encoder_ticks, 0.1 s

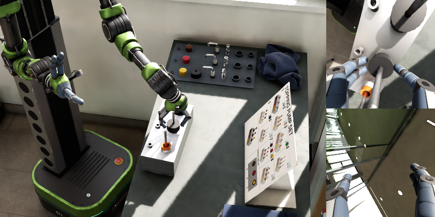R joints 21 -18 142 3 -30 -3, 491 -376 628, 68 -24 69, -65 24 72, 126, tips 0 -75 146, 12 74 147, -12 74 147. L joints -26 25 65 -30 -74 -114, 603 13 140, -9 -7 -99, 81 58 -11, 57, tips 0 38 145, 12 -36 146, -12 -36 146. Torso joints 791. Base. Camera 1312 -1075 1551, -40 58 -71, 84 55 -3
2291,1846,3661,2081,1706,2019,126,0,-75,146,12,74,147,-12,74,147,1756,2335,2783,1705,1206,750,57,0,38,145,12,-36,146,-12,-36,146,791,0,0,2048

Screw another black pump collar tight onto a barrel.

2291,1846,3661,2082,1707,2018,126,0,-75,146,12,74,147,-12,74,147,1753,2403,2675,1675,1001,1140,58,0,38,145,12,-37,146,-12,-36,146,791,0,0,2048
